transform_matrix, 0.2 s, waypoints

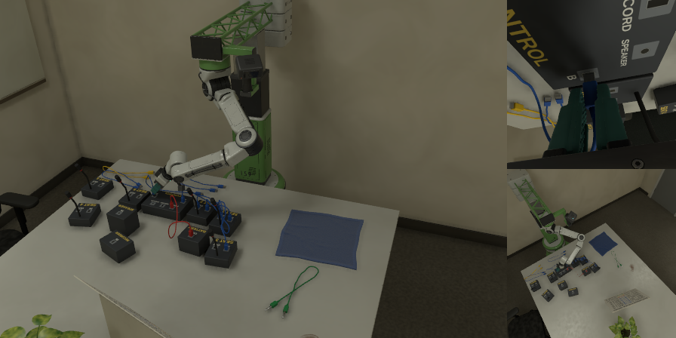R 649 -194 90, 0 -63 -77, 100 -1 1, 14. Base. Camera 2242 921 1314, -80 -31 -51, -35 94 -3
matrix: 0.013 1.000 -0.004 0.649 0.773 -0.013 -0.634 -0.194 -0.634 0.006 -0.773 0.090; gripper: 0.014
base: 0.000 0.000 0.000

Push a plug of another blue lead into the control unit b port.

matrix: 0.013 1.000 -0.004 0.649 0.774 -0.012 -0.633 -0.194 -0.632 0.005 -0.775 0.083; gripper: 0.000
